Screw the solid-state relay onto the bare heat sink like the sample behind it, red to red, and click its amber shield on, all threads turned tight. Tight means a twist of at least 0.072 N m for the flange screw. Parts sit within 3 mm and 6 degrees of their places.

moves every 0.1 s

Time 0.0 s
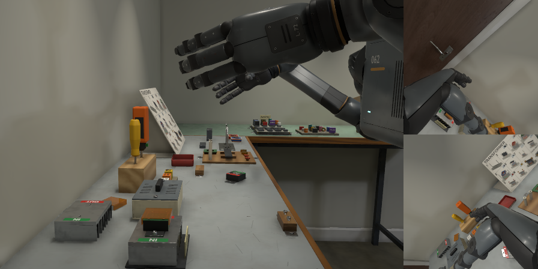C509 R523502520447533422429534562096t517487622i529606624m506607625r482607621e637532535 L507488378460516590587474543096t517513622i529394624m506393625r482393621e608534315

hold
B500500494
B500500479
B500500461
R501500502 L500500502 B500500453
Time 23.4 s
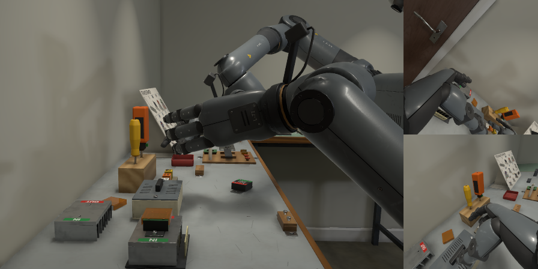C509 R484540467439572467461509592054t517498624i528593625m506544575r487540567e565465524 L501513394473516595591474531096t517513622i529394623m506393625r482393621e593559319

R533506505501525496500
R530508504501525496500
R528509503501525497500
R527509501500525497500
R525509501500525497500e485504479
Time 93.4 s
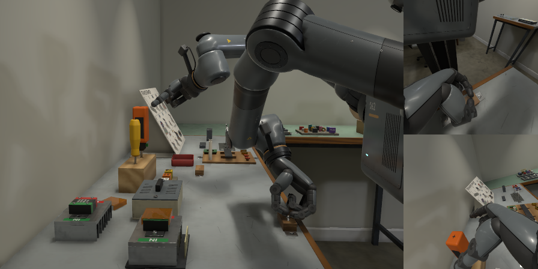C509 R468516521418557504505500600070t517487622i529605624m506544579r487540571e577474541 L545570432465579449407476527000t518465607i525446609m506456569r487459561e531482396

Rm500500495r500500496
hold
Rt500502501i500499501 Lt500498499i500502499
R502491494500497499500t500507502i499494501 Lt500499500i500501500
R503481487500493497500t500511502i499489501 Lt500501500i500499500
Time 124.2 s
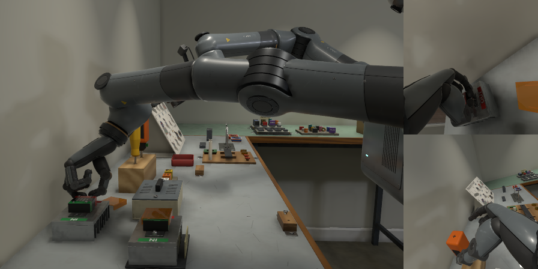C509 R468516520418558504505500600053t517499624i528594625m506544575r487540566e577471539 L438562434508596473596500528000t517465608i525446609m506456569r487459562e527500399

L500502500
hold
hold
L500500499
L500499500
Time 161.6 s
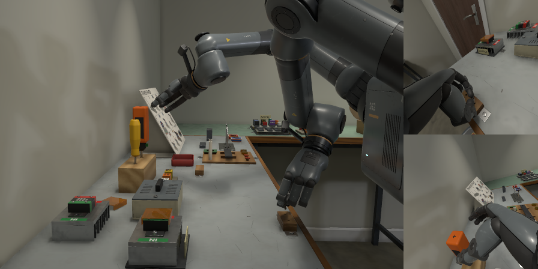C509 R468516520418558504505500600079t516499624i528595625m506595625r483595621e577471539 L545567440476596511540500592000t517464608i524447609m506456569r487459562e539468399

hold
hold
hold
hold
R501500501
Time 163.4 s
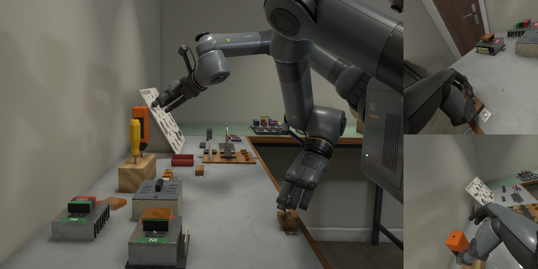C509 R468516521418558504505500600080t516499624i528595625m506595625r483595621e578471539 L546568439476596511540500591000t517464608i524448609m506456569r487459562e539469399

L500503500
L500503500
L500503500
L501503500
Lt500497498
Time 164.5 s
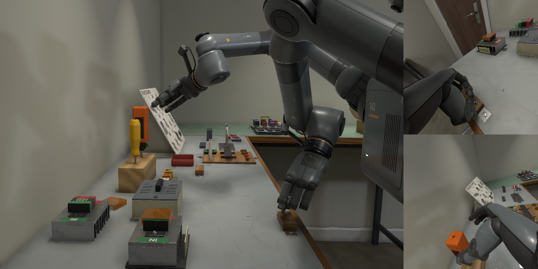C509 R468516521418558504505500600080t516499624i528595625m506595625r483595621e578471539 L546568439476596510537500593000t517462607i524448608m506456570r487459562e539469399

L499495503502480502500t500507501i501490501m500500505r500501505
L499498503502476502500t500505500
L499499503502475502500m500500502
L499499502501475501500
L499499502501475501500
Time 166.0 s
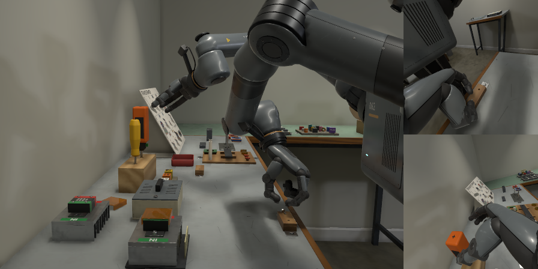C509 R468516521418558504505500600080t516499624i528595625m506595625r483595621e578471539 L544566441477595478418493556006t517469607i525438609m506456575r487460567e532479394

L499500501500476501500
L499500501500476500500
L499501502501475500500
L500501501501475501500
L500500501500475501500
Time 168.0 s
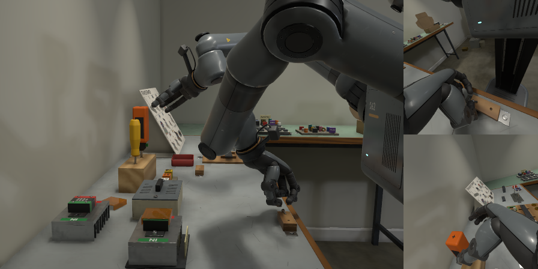C509 R468516521418558504505500600080t516499624i528595625m506595625r483595621e578471539 L544568443515595473434489426006t517469607i525438609m506456575r487460567e531479365

L499505499
L499506499
L500505500
L500504500
L500503500
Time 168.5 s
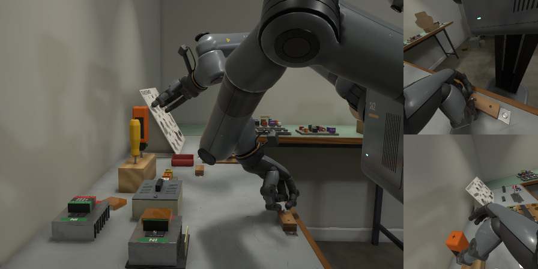C509 R468516521418558504505500600080t516499624i528595625m506595625r483595621e578471539 L544571443515595473433489426006t517469607i525438609m506456575r487460567e530481366

L500502500
L500502500
hold
L501500500
hold
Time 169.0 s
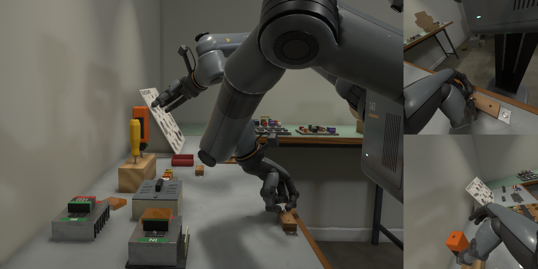C509 R468516521418558504505500600080t516499624i528595625m506595625r483595621e578471539 L544572443515595473433489426006t517469607i525438609m506456575r487460567e530481366

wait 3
L500499499
hold
L501500499
hold
L500500500
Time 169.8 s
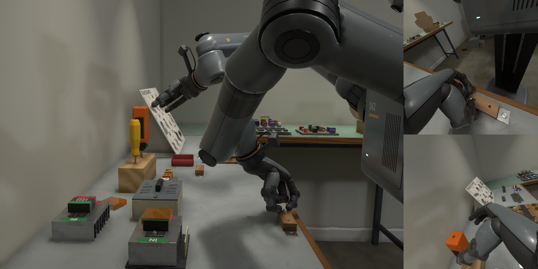C509 R468516521418558504505500600080t516499624i528595625m506595625r483595621e578471539 L544571442515595473433489426006t517469607i525438609m506456575r487460567e530481366

Lt500496500i500503500
Lt500494500i500505500
Li500505500
Li500505500
Lt500498500i500505500
Lt500503500i500503500
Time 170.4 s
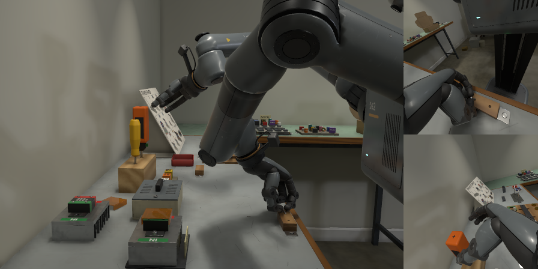C509 R468516521418558504505500600080t516499624i528595625m506595625r483595621e578471539 L544571442515595473433489426000t517464608i525444609m506456575r487460567e530481366

Lt500500499i500501498m500500499r500500499
Lm500500497r500500497
Lt501496499i500502499
Lm500500497r500500497
Lm500500497r500500498
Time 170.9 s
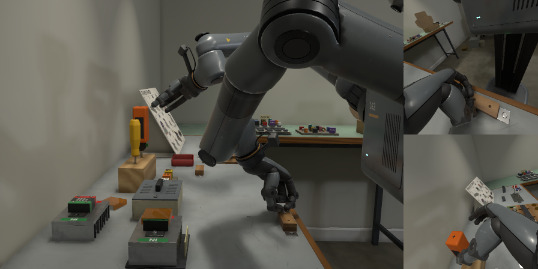C509 R468516521418558504505500600080t516499624i528595625m506595625r483595621e578471539 L544571442515595473433489426000t517464607i525445609m506456572r487460564e530481366

Lm500500497r500499498
Lt500498499r500499498
hold
hold
L500499500
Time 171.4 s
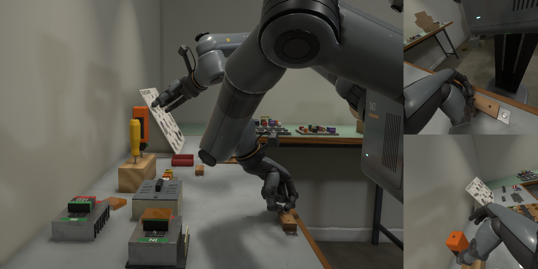C509 R468516521418558504505500600080t516499624i528595625m506595625r483595621e578471539 L544571442515595473433489426000t517464607i525445609m506456569r487459561e530481366

L500497500
L500496500
L500497500
hold
hold
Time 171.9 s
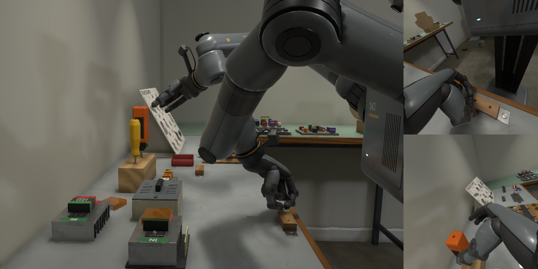C509 R468516521418558504505500600080t516499624i528595625m506595625r483595621e578471539 L544570443515595473433489426000t517464607i525445609m506456569r487459561e530480366

hold
L501499499504501501500
L501498499509503501500
R500499499 L501498499511503501500
L500499498512503501500
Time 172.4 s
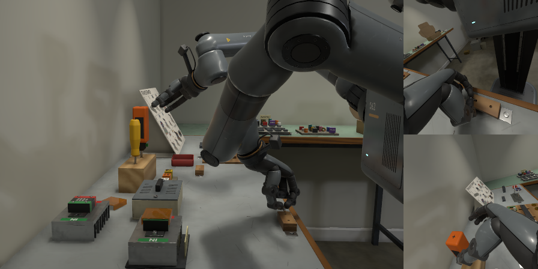C509 R468516521418558504505500600080t516499624i528595625m506595625r483595621e578471539 L544569443513598485431498428000t517464607i525445609m506456569r487459561e531482360

L501499498512504501500
L501499499513504502500
L501498499514504502500
L501498498515504502500e506510478
L501498498515505502500
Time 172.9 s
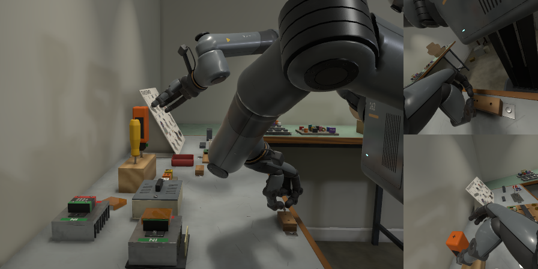C509 R468516520418558504505500600080t516499624i528595625m506595625r483595621e578471539 L544569442508599510425513435000t517464607i525445609m506456569r487459561e533488349

L501499498515505502500
L501499498516505501500
L501499498516505501500
L500499498516505502500
L500500498516505502500
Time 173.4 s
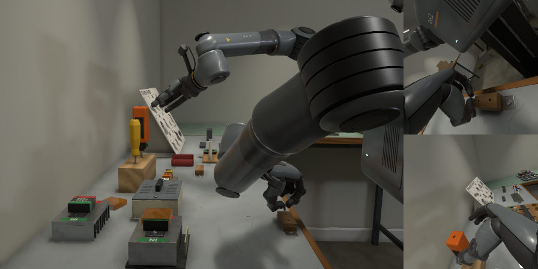C509 R468516520418558504505500600080t516499624i528595625m506595625r483595621e578471539 L545568442507592537418527449000t517464607i525445609m506456569r487459561e537498337

L501500498516504502500
L501500499515504502500
L500500499514504502500
L500500498514504501500
L500500498513504501500
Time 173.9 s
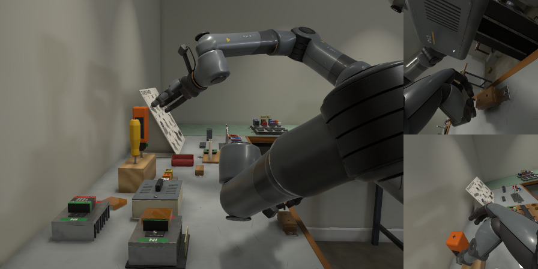C509 R468516521418558504505500600080t516499624i528595625m506595625r483595621e578471539 L545568442508579561414536464000t517464607i525445609m506456569r487459561e541508330

L500500499512504501500
L500501499511503502500
L500501499509503501500
L501500499505502501500
hold
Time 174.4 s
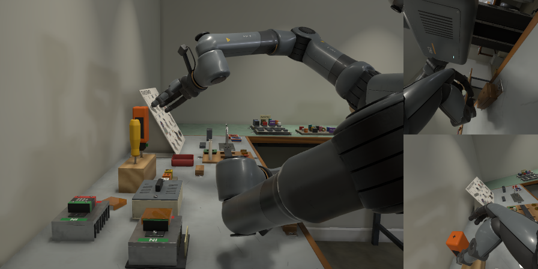C509 R468516520418558504505500600080t516499624i528595625m506595625r483595621e578471539 L545568442510569571411538475000t517464607i525445609m506456569r487459561e544514327

hold
hold
L500503499
L501505498
L501504499
L501502500
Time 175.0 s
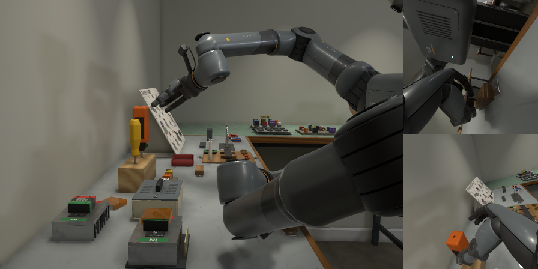C509 R468516520418558504505500600080t516499624i528595625m506595625r483595621e578471539 L545569441509569571411538475000t517464607i525445609m506456569r487459561e544515327

hold
hold
hold
L500501500
L500502500
L500502500
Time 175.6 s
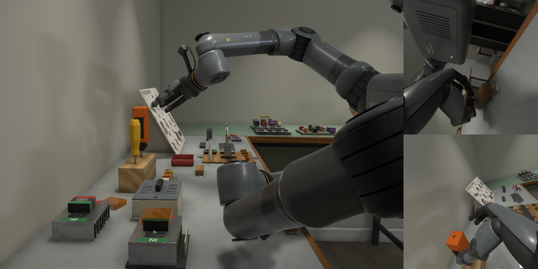C509 R468516521418558504505500600080t516499624i528595625m506595625r483595621e578471539 L545570441509569571411538475000t517464607i525445609m506456569r487459561e544515327

L500502500
Li500502499
hold
hold
Li500501500
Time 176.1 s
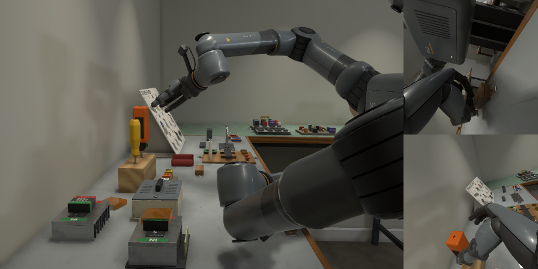C509 R468516521418558504505500600080t516499624i528595625m506595625r483595621e578471539 L545570441509569571411538475000t517462606i524448608m506456569r487459561e544515327

hold
hold
Lt500499500
hold
hold
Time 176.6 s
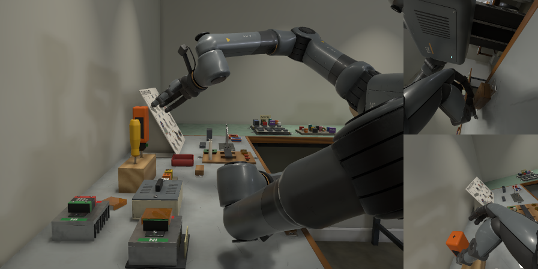C509 R468516521418558504505500600080t516499624i528595625m506595625r483595621e578471539 L545570442509569571411538475000t517462606i524448608m506456569r487459561e544515327

Li500501499
hold
hold
Li500501500
hold
L500498500
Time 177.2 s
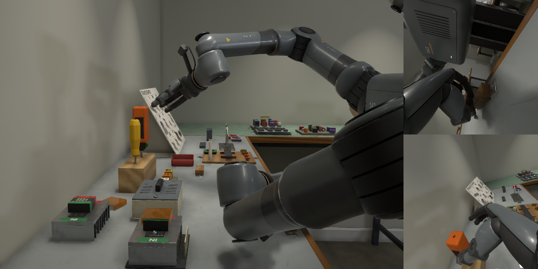C509 R468516521418558504505500600080t516499624i528595625m506595625r483595621e578471539 L545570441509569571411538475000t517462606i524449608m506456569r487459561e544515327

L500492500t500502500i500497500m500500502r500500502
L500488501496501501500t500504501i501493501m500500505r500501504
L498490503490504503500t500506501i501492501m500500506r500501505
L497494505485506505500m500500504
L497497506483506505500i500497500
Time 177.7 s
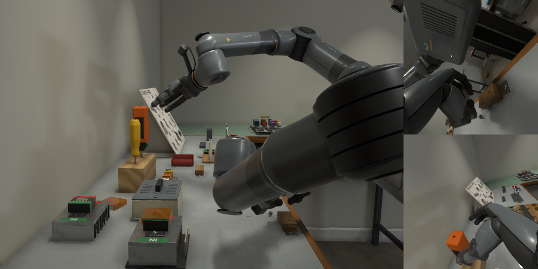C509 R468516520418558504505500600080t516499624i528595625m506595625r483595621e578471539 L544566443510581558408529475002t517467607i525441609m506456575r487460566e540508331

L497497506483505505500
L497497505483506506500e484474530
L497496505483506506500e486473531
L497497506483506505500e487476533
L497499506483506505500
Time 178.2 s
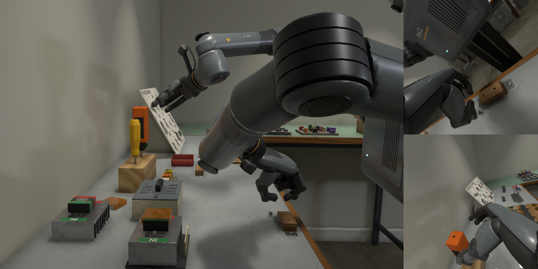C509 R468516521418558504505500600080t516499624i528595625m506595625r483595621e578471539 L542565445506595529403513478003t517468607i525440609m506456575r487460566e532495347

L497500506484506506500
L498501506484506506500
L499502505483506505500
L499502505483506505500
L498502506484506506500
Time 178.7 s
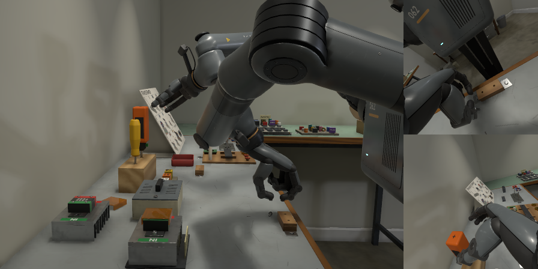C509 R468516521418558504505500600080t516499624i528595625m506595625r483595621e577471539 L541566447498600498401497488003t517468607i525440609m506456575r487460566e528486368

L498503506484506506500
L498503505483506505500
L498503505484506505500
L499503505487505505500
L499502503490504504500
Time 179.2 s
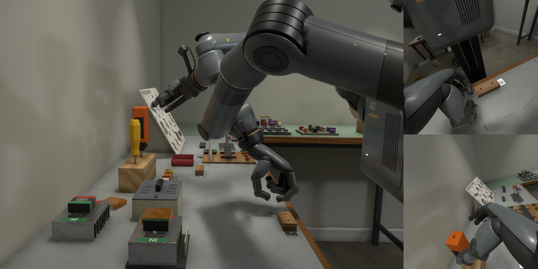C509 R468516521418558504505500600080t516499624i528595625m506595625r483595621e577471539 L540567449487595471401487500003t517468607i525440609m506456575r487460566e529483388

hold
L500500500499500500500
hold
hold
hold
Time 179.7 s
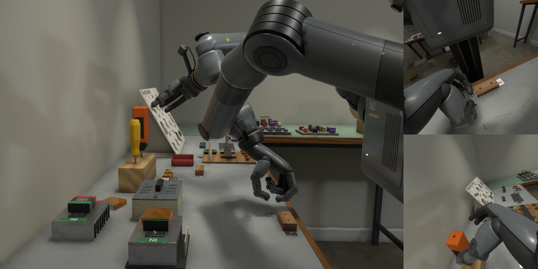C509 R468516520418558504505500600080t516499624i528595625m506595625r483595621e577471539 L539567449486594468401486501003t517468607i525440609m506456575r487460566e529483392

L499500500 B498500500
L496500500 B496500500
L494500500 B494500500
L492499501 B492500500
L490500502 B489500500
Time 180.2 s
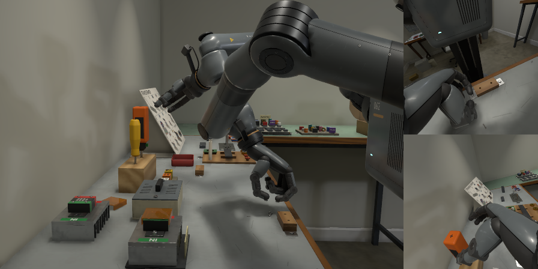C509 R470516520419558504505500600080t516499624i528595625m506595625r483595621e580471539 L539567449487594469401486501003t517468607i525440609m506456575r487460566e532484391

L488500502 B488500500
L487500502 B487500500
L486500502 B486500500
L485500501 B484500500
L485500501 B484500500
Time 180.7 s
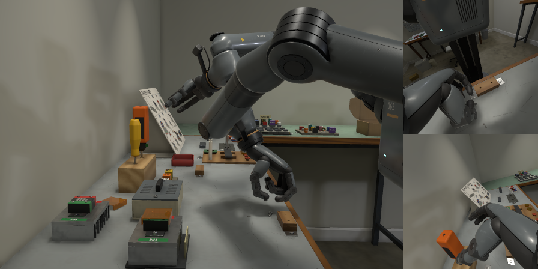C509 R479516519419558504505500600080t516499624i528595625m506595625r483595621e587471538 L539567449487594468401486501003t517468607i525440609m506456575r487460566e539486392

L485500502 B485500500
L485500502 B485500500
L485500502 B486500500
L487500502 B487500500
L489500502 B488500500
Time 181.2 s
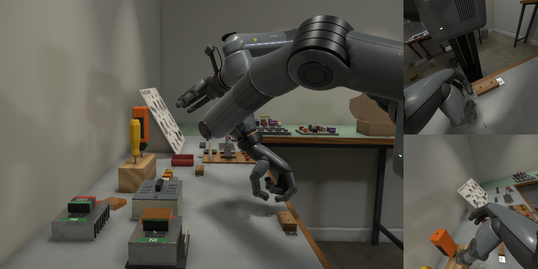C509 R486516518418558504505500600080t516499624i528595625m506595625r483595621e595471537 L539567449487594468401486501003t517468607i525440609m506456575r487460566e546489393

L490500501 B490500500
L492500501 B492500500
L494500501 B494500500
L496500500 B496500500
L498500500
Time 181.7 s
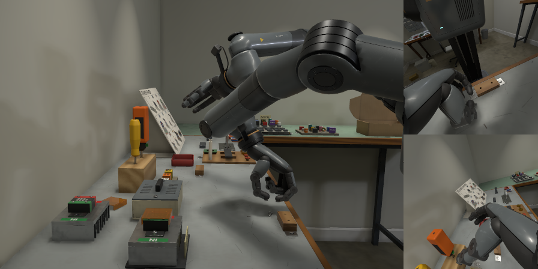C509 R490516518418558504505500600080t516499624i528595625m506595625r483595621e599471537 L539567449486594468401486501003t517468607i525440609m506456575r487460566e550490394

Le502496502
hold
hold
hold
L501505501
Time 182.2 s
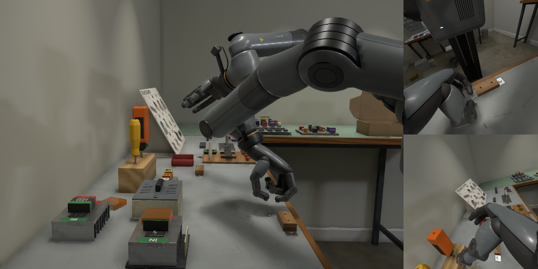C509 R490516518418558504505500600080t516499624i528595625m506595625r483595621e599471537 L539567449486594468401486501003t517468607i525440609m506456575r487460566e551489395

L501511502500499500500
L500512502
L500511502
L500508501
L500505500
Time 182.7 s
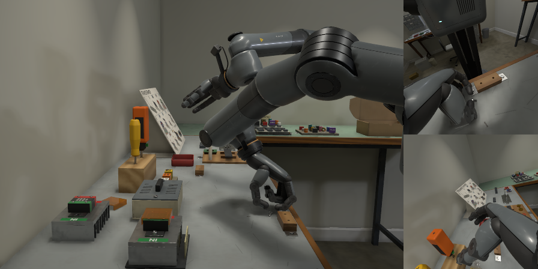C509 R490516518418558504505500600080t516499624i528595625m506595625r483595621e599471537 L539573450487594468401486500003t517468607i525440609m506456575r487460566e550493396

L500504499
L500505500
hold
hold
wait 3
L501501499
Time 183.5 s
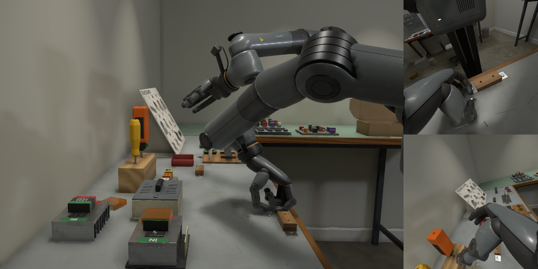C509 R490516518418558504505500600080t516499624i528595625m506595625r483595621e599471537 L539575450487594468401486500003t517468607i525440609m506456575r487460566e550494397

hold
L501502499
L501502499
L500502499
L500503500i500499501
hold
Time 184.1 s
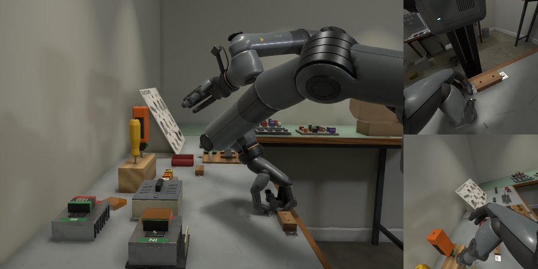C509 R490516518418558504505500600080t516499624i528595625m506595625r483595621e599471537 L540575450487594468401486500003t517468607i525441608m506456575r487460566e550494396

hold
Li500498502
Li500497502
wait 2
L499501499i500497502
L499500499i500496502
L498500499
Li500497502
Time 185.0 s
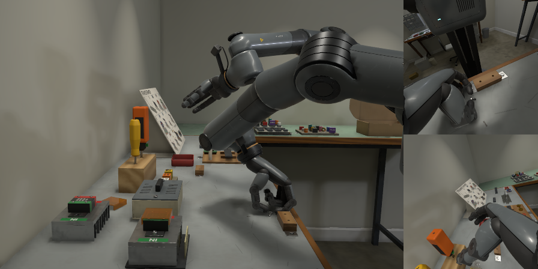C509 R490516518418558504505500600080t516499624i528595625m506595625r483595621e599471537 L539575450487594468401486500004t517468607i525439609m506456575r487460566e550494396

hold
L500502499
L500503499i500499501
hold
Li500499501
hold
Li500499501
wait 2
L499501500500498501500
L499500500500495501500i500499501
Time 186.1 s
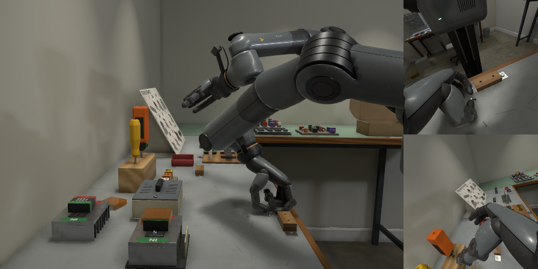C509 R490516518418558504505500600080t516499624i528595625m506595625r483595621e599471537 L539575450487594468401486498004t517468607i525439609m506456575r487460566e550494396

L499500501500493500500
L499500501500492500500
L498500501501492500500
L497500501501493500500i500501499
L497501501500493500500
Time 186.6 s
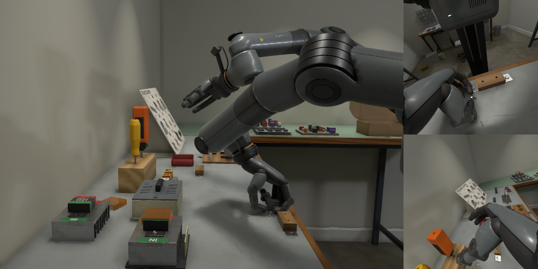C509 R490516518418558504505500600080t516499624i528595625m506595625r483595621e599471537 L538575450492594467402486484004t517468607i525439610m506456575r487460566e549495394

L497501500500493500500
L498500500500494500500
L498500500500495500500
L498500500500496501500
L498500500500496501500
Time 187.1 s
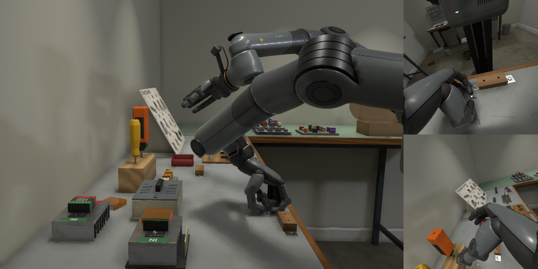C509 R490516518418558504505500600080t516499624i528595625m506595625r483595621e599471537 L537575450495594466404486474003t517468607i525440609m506456575r487460566e549496393

L498500500500496500500
L498500500
L498500500500498500500
L499500500500498500500
hold
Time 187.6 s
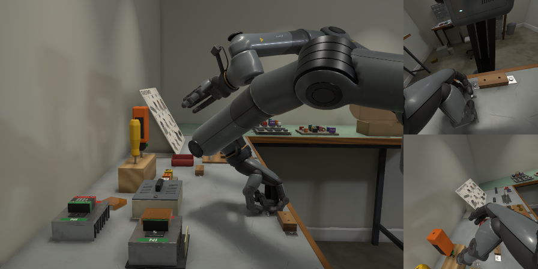C509 R490516518418558504505500600080t516499624i528595625m506595625r483595621e599471537 L536575450497594466406486470003t517468607i525440609m506456575r487460566e549496392

hold
L500500500
hold
hold
L501500500500495500500
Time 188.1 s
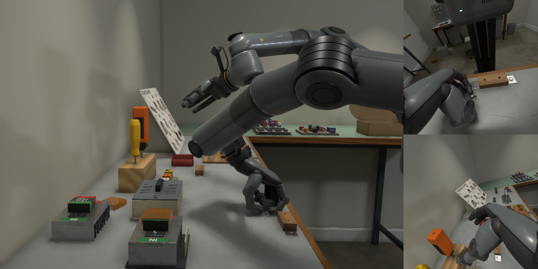C509 R490516518418558504505500600080t516499624i528595625m506595625r483595621e599471537 L536575450497594466406486469003t517468607i525440609m506456575r487460566e549496392

L503500499500491500500
L503500498500493500500
L503500498
hold
L501500500
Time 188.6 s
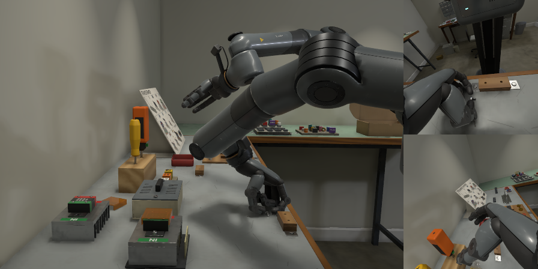C509 R490516518418558504505500600080t516499624i528595625m506595625r483595621e599471537 L537576450500594466409486461003t517468607i525440609m506456575r487460566e548495389

L500501500
L500501500
hold
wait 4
Lt500495500i499505500
hold
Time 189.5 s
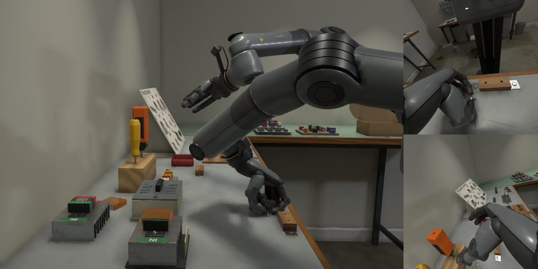C509 R490516518418558504505500600080t516499624i528595625m506595625r483595621e599471537 L537576450500594466409486461002t517467607i525441609m506456575r487460566e548495389

hold
Lt500497500i499505500
Lt501500499i500502499m500500499
Lm500500497r500500498
Lr500500497
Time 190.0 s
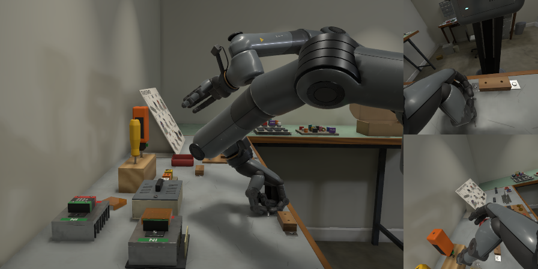C509 R490516518418558504505500600080t516499624i528595625m506595625r483595621e599471537 L537576450500594466409486461000t517465607i525445609m506456573r487460565e548495389

Lt501497499i500503499m500500497
Lt500497499m500500497r500500497
Lr500499498
Li500502499m500500498r500499498
hold
